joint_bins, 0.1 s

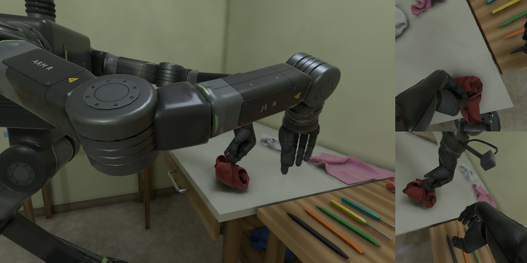R joints 72 39 -53 66 88 -74 -40, 608 -240 938, 0 0 -100, 53 85 0, 37, tips 15 21 124, 21 73 125, 4 73 125, -12 73 122, -28 75 109. L joints 84 -7 -83 44 78 -89 78, 533 -84 886, -53 -29 -79, -70 -38 61, 0, tips 14 -37 123, 21 -47 124, 3 -46 125, -13 -47 122, -27 -49 109. Torso joints 282. Base. Camera 335 -689 1139, 14 96 -26, 99 -13 4

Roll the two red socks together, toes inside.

128 128 128 128 128 128 128 99 128 128 128 128 128 128 128 128 128 128 128 128 128 128 128 131 129 128 132 126 126 130 0 128 128 128 128 128 128 128 128 128 128 128 128 128 128 128 128 128 128 128
